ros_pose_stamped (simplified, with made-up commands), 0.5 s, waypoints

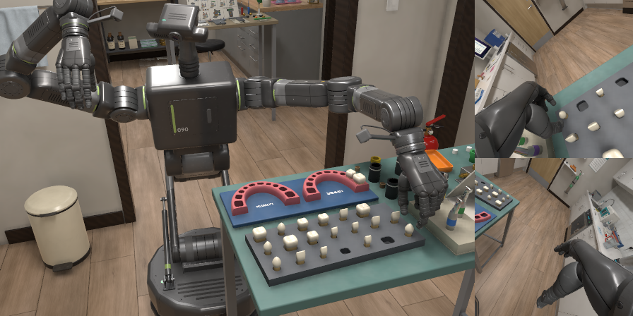R 379 -256 286, 0 0 -100, 100 0 0, 96, tips 15 -12 123, 21 106 124, 4 106 125, -13 107 122, -28 104 102. L 725 428 69, 0 0 -100, -99 -15 0, 21, tips 15 -22 124, 15 -72 126, 6 -44 74, -10 -40 66, -21 -39 59. Base. Camera 1396 -35 617, -87 12 -47, 15 99 -4
right_pose: {position: {x: 0.3788, y: -0.2555, z: 0.2864}, orientation: {x: -0.707, y: -0.707, z: 0.001, w: 0.001}}
right_gripper: {position: 0.0960}
right_thumb: {thumb_x: 0.0149, thumb_y: -0.0121, thumb_z: 0.1231}
right_index: {index_x: 0.0211, index_y: 0.1057, index_z: 0.1242}
right_middle: {middle_x: 0.0039, middle_y: 0.1063, middle_z: 0.1253}
right_ring: {ring_x: -0.0125, ring_y: 0.1067, ring_z: 0.1216}
right_little: {little_x: -0.0282, little_y: 0.1044, little_z: 0.1022}
left_pose: {position: {x: 0.7252, y: 0.4281, z: 0.0689}, orientation: {x: 0.758, y: -0.652, z: 0.002, w: 0.000}}
left_gripper: {position: 0.0213}
left_thumb: {thumb_x: 0.0148, thumb_y: -0.0217, thumb_z: 0.1242}
left_index: {index_x: 0.0153, index_y: -0.0722, index_z: 0.1257}
left_middle: {middle_x: 0.0062, middle_y: -0.0437, middle_z: 0.0741}
left_ring: {ring_x: -0.0098, ring_y: -0.0403, ring_z: 0.0663}
left_little: {little_x: -0.0210, little_y: -0.0391, little_z: 0.0593}
base: {forward: 0.0000, left: 0.0000, turn_left: 0.000}

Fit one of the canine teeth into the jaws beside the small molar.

right_pose: {position: {x: 0.3790, y: -0.2552, z: 0.2864}, orientation: {x: -0.707, y: -0.707, z: 0.001, w: 0.002}}
right_thumb: {thumb_x: 0.0149, thumb_y: -0.0120, thumb_z: 0.1231}
left_pose: {position: {x: 0.7247, y: 0.4285, z: 0.0419}, orientation: {x: 0.758, y: -0.652, z: 0.002, w: 0.000}}
left_gripper: {position: 0.0117}
left_thumb: {thumb_x: 0.0149, thumb_y: -0.0285, thumb_z: 0.1242}
left_index: {index_x: 0.0152, index_y: -0.0645, index_z: 0.1253}
left_middle: {middle_x: 0.0061, middle_y: -0.0438, middle_z: 0.0743}
left_ring: {ring_x: -0.0099, ring_y: -0.0404, ring_z: 0.0659}
left_little: {little_x: -0.0215, little_y: -0.0394, little_z: 0.0591}
base: {forward: 0.0000, left: 0.0002, turn_left: 0.000}
